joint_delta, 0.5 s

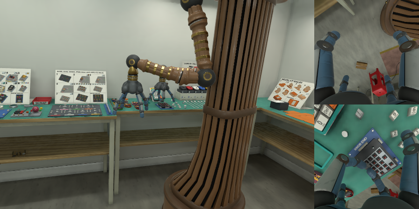R joints 20 20 -61 80 18 -90 -121, 587 -15 825, 0 0 -100, -94 34 0, 9, tips 0 -15 163, 127 0 171, 0 14 163, -126 0 171. L joints 11 -25 41 124 17 -104 45, 199 538 915, 0 0 -100, 0 -100 0, 195, tips 0 110 179, 110 0 179, 0 -110 179, -110 0 179. Torso joints 580. Base. Camera -855 1211 1276, 75 -62 -25, -62 -78 7

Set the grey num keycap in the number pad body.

R498502501487501512497491t500503497i500500500m500495496r500500500 B500500500
